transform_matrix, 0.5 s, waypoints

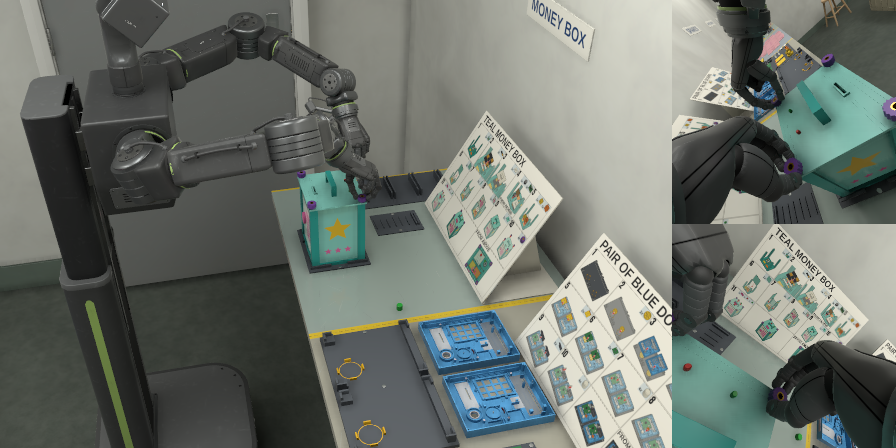R 531 -70 188, 0 -1 -100, 99 -12 0, 13, tips 13 25 104, 20 49 105, 5 52 105, -8 36 47, -18 35 43. L 533 68 189, 0 1 -100, -19 98 1, 12, tips 15 -28 104, 20 -55 105, 5 -50 105, -8 -34 52, -17 -33 47. Base. Camera 198 -1426 1092, 16 80 -58, 98 -21 -2
right matrix: 0.120 0.993 0.001 0.531 0.993 -0.120 -0.006 -0.070 -0.005 0.002 -1.000 0.188; gripper: 0.013; thumb: 0.013 0.025 0.104; index: 0.020 0.049 0.105; middle: 0.005 0.052 0.105; ring: -0.008 0.036 0.047; little: -0.018 0.035 0.043
left matrix: -0.982 -0.190 0.003 0.533 -0.190 0.982 0.009 0.068 -0.005 0.008 -1.000 0.189; gripper: 0.012; thumb: 0.015 -0.028 0.104; index: 0.020 -0.055 0.105; middle: 0.005 -0.050 0.105; ring: -0.008 -0.034 0.052; little: -0.017 -0.033 0.047
base: 0.000 0.000 0.000

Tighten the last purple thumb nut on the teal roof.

right matrix: 0.120 0.993 0.002 0.532 0.993 -0.120 -0.005 -0.071 -0.005 0.002 -1.000 0.189; gripper: 0.000; thumb: 0.014 0.045 0.097; index: 0.019 0.043 0.102; middle: 0.005 0.044 0.101; ring: -0.009 0.035 0.047
left matrix: -0.976 0.217 0.007 0.532 0.217 0.976 0.000 0.066 -0.007 0.001 -1.000 0.189; gripper: 0.000; thumb: 0.012 -0.045 0.097; index: 0.019 -0.045 0.102; middle: 0.005 -0.045 0.102; ring: -0.008 -0.034 0.050; little: -0.017 -0.033 0.045
